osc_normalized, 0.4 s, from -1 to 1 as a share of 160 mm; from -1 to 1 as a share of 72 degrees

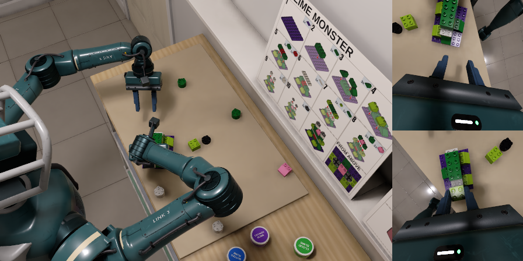R 408 -28 100, 33 27 -90, 64 -77 0, 30. L 523 115 111, -33 -25 -91, -61 79 1, 44. Base. Camera 2 -597 1242, 41 38 -83, 65 -76 -4

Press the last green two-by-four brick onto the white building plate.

[-0.003, 0.014, -0.012, -0.003, -0.002, -0.024, 0.67, 0.000, 0.000, 0.000, 0.000, 0.000, 0.000, 0.19, 0.000, 0.000, 0.000]
